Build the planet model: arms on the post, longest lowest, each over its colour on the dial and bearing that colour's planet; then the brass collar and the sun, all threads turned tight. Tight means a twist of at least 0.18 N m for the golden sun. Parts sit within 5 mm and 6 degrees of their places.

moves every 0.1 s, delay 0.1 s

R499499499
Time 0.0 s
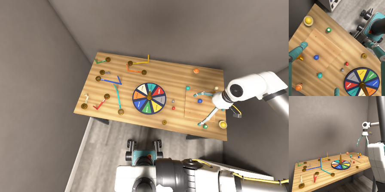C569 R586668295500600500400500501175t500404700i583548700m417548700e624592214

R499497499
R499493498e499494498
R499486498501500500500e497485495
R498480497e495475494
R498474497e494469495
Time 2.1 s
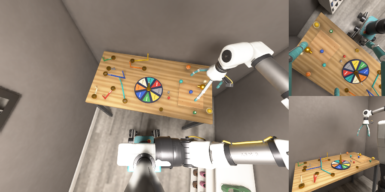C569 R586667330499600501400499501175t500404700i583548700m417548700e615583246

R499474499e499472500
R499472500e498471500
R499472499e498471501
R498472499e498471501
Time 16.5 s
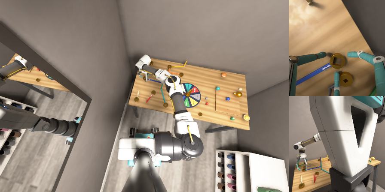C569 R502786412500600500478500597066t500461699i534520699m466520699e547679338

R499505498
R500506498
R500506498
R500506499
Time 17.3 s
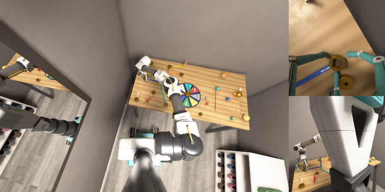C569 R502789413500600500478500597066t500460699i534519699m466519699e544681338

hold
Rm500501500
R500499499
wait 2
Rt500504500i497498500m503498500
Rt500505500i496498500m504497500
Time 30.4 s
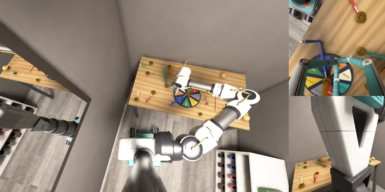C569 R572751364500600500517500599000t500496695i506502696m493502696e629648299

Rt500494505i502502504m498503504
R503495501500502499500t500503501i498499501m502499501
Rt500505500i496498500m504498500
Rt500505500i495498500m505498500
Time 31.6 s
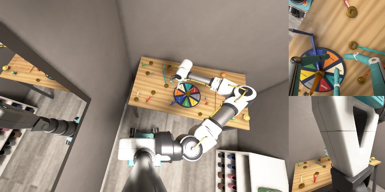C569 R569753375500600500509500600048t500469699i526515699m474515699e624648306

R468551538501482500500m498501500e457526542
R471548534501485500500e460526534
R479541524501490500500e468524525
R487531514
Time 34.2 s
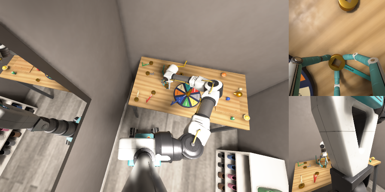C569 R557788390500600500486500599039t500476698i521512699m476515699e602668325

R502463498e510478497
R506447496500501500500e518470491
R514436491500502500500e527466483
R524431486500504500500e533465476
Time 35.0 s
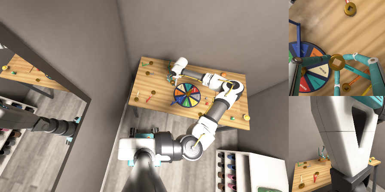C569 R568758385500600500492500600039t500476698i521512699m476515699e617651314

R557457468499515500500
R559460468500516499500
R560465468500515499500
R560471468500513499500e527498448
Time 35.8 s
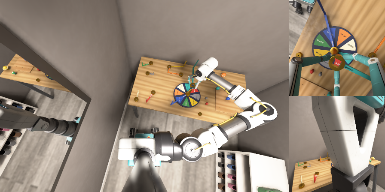C569 R605738366499600500522500598039t500476698i521512699m476515699e638647282

hold
hold
hold
R498508498500502500500
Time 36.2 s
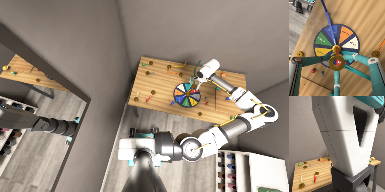C569 R606740366500600500522500598039t500476698i521512699m476515699e638647281

R498518497500503500500
R498532497
R499542498
R499550498
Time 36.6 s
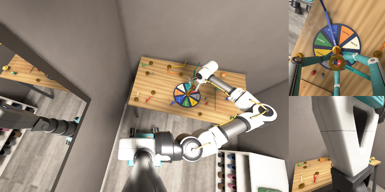C569 R606747365500600500525500597039t500476698i521512699m476515699e637650282

R499553499e495514512
R499553499e493513516
R499551499
R499542498
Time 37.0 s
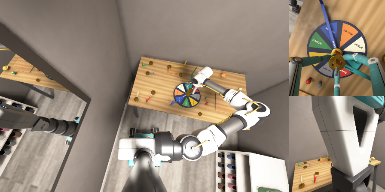C569 R606765365500600499525501597039t500476698i521512699m476515699e635654287

R499532498t500526491m537474483
R499522499
R499516499
hold
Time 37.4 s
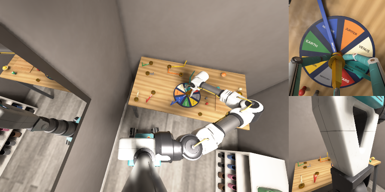C569 R606775365500600500525500597039t500475698i521512699m475514699e634657289

hold
hold
Rt500521494i474485489m529482489
R499498498t500507498i491495497m510494497
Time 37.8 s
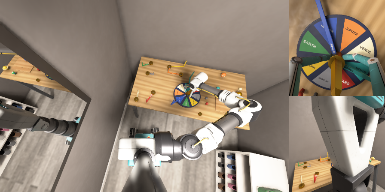C569 R606777365500600500525500597040t500474698i521512699m475514699e634658290

R499496498t500499500i501500500m499500500
R499493499t500499500i501500500m499500500
R499480499t500498500i501501500m499500500
R500464500t500498500i501501500m499500500
R503443502t500494500i505503500m496502500e507483487
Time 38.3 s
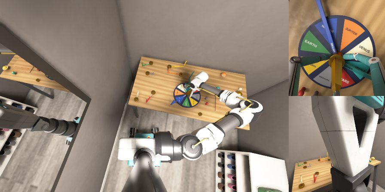C569 R606772365500600500525500597044t500472698i523513699m473515699e635656288

R510431507t500495501i506504500m497502500e507479487
R523433517t500496501i505503500m498502500
R536444526t500498501
R539464529
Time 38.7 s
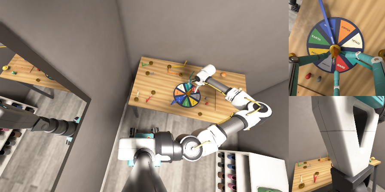C569 R613752370500600500525500597055t500466699i529517699m470517699e637650285

R534482525
R522492516
R511497507
hold
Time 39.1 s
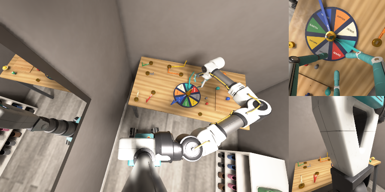C569 R622747376499600500525500597056t500465699i529517699m470517699e635649288

hold
hold
hold
B501500504
B504498515
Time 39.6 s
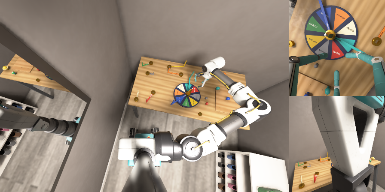C569 R622747377500600500525500597056t500465699i529517699m470517699e635649288

B508497531
B512495546
B515495557
B517494564
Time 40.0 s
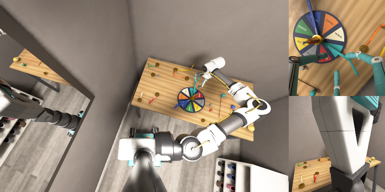C569 R623747377500600500525500597056t500465699i529517699m470517699e635649285

B518494568
B518494568
B517494564
B514495555
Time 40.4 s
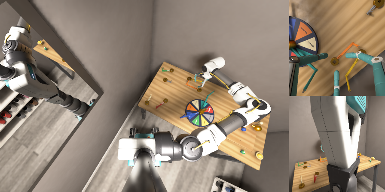C569 R622748377500600500525500597056t500465699i529517699m470517699e635649284

B511496542
B507498527
hold
hold
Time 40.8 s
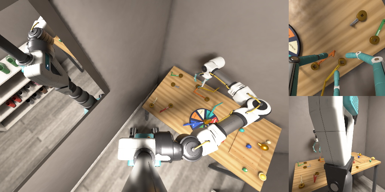C569 R622748376500600500525500597056t500465699i529517699m470517699e634649287

hold
hold
hold
hold
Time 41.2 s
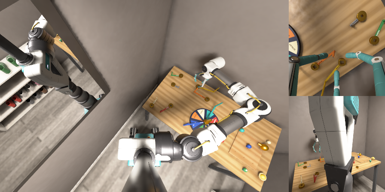C569 R622747377500600500525500597056t500465699i529517699m470517699e635649288

hold
R506498504500498500500
R514502509500496500500
R523520516500492500500
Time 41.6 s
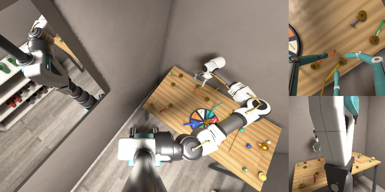C569 R624747378500600500524500597056t500465699i529517699m470517699e635649289

R530542521500489500500
R533558523500488500500
R533563523501488499500e473532541
R525556517501491499500
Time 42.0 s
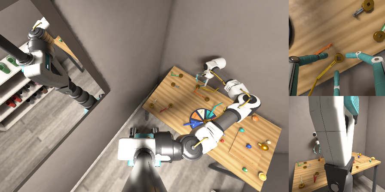C569 R633761385499600499512501599056t500465699i529517699m470517699e630654297

R517543511
R508526504
hold
hold
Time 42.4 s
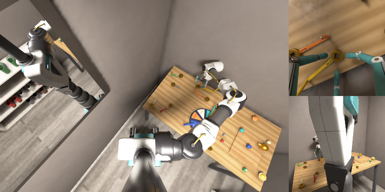C569 R639776388500600499506501600056t500465699i529517699m470517699e623663306

hold
hold
R499498499
R499500499
R498511499
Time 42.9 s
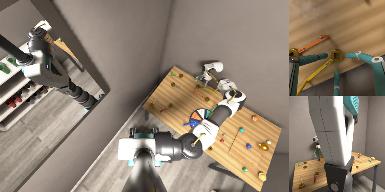C569 R639776389500600500506500600056t500465699i529517699m470517699e623663306

R497524499
R497532499
R498532499t500503500i499499500m502499500
R498522498t500505500i497498500m504498500
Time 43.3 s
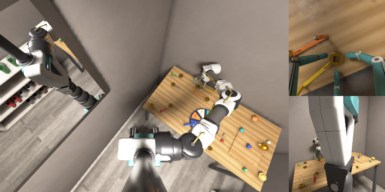C569 R639784389500600500506500600056t500466699i529517699m470517699e621667308

Rt500505500
Rt500505500i497498500m504498500
Rt500505500i497498500m504498500
Rt500505500i497498500
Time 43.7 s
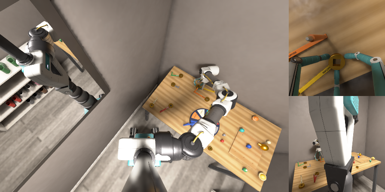C569 R639789389500600500506500600044t500473700i526515699m475515699e618671309

R499498499t500499500i497498501m499500500
Rt500501500i500500501m500499500
Rt500512497i487493496m514491496
Rt500524492i473484489m529483489
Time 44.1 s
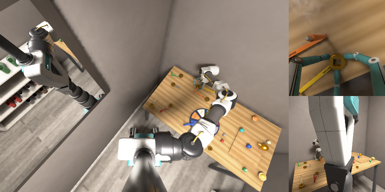C569 R639789389500600500506500600043t500473700i525514700m475515699e618671309

R498496498t500531488i463478483m538478483
R498487498t500530489e501494500
R499474498t500528490m537477484e505485499
R499455498m537476484
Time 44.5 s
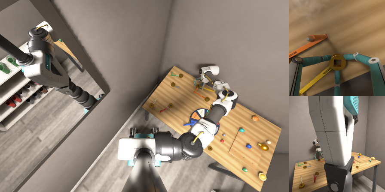C569 R639786389500600500506500600039t500477698i523514699m477515699e619668309

R499438497
R498427490500501500500
R498423480500503500500
R498427465500506500500
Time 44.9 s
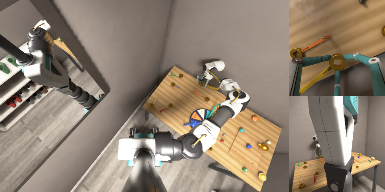C569 R639765387500600500507500600039t500477698i523514699m477515699e628657300

R499434452500510500500
R499444440499515500500
R498453432499520500500
R498463427499524500500
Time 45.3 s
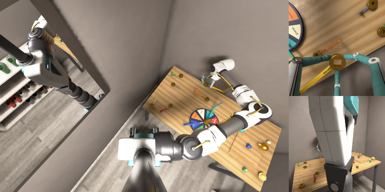C569 R639747372500600500519499598039t500477698i523514699m477515699e636651285

R498469423500528501500i463479484m537475483
R498475421500530501500
R498478420499532501500
R497481419499533500500e501520421
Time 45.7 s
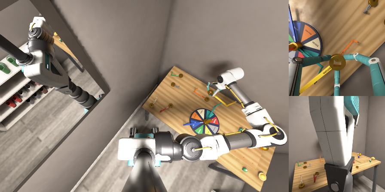C569 R638737348500600501549499587039t500477698i522514699m476515699e643653258

R497482419499533500500e495524421
R497486419499531500500e489527421
R497490419499528501500e483525423
R497499421499524501500e477524423
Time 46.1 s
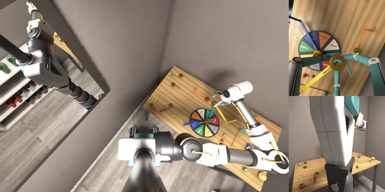C569 R638732318500600501579499561039t500477698i522514699m476515699e641662225

R498508426499520500500e473521428
R498517444499513500500
R498522465499507500500t500527491i464478484m538477483
R499518483499503500500
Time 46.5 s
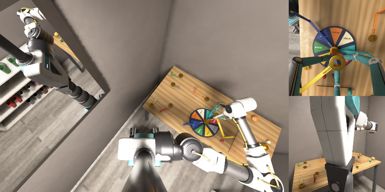C569 R638736300500600501589500546039t500477698i522514699m476515699e635667209

R499510494
hold
hold
hold
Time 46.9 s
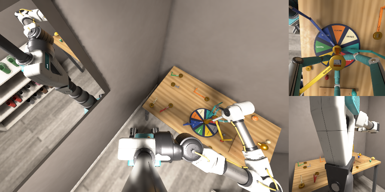C569 R638740297500600500589500545039t500477698i522514699m477515699e633668204

hold
hold
R499499500
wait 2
R498510500
R497522500e501500502
R497539500e501503502
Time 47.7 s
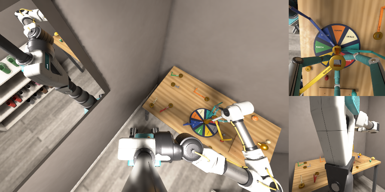C569 R638743297500600500589500545039t500477698i522514699m477515699e633667205

R498549501e502503504
R499557500e504501509
R499558500e506499513
R499551499e507495514
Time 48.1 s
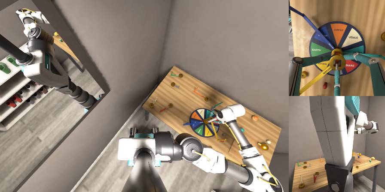C569 R638758297500600499589500545039t500477698i522514699m477515699e634667206

R499541499e508489514
R499529499i463479484m538476482e508486514
R498520499e507487513
R498511500
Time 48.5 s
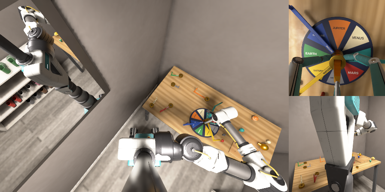C569 R638773297500600500589500545039t500477698i522514699m477515699e637663212

hold
hold
hold
R499499500t500520494i472484490m529482489
R499497500t500507498i490495497m510494497e502494504
